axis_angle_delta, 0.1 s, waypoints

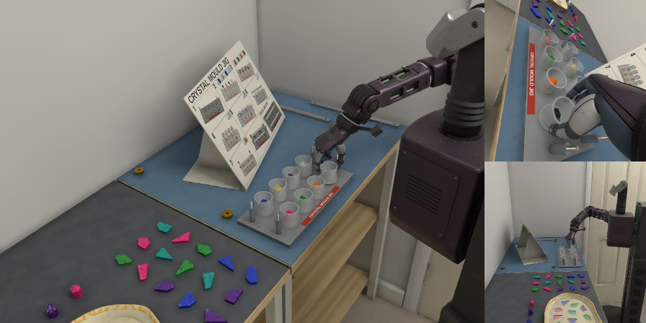R 393 -52 55, 0 0 -100, 33 94 0, 27, tips 13 12 104, 12 66 105, 6 37 53, -8 36 47, -18 35 42. Base. Camera -277 675 759, 68 -46 -57, -59 -80 -6

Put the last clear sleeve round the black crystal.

position: 0.0 0.1 -0.9; rotation: 0.70 -0.67 -0.23 0.1; gripper: 1.2; thumb: 0.0 1.0 -0.1; index: 0.1 -0.9 -0.1; middle: 0.0 -0.1 0.2; ring: 0.0 0.0 0.0; little: 0.0 0.0 0.0
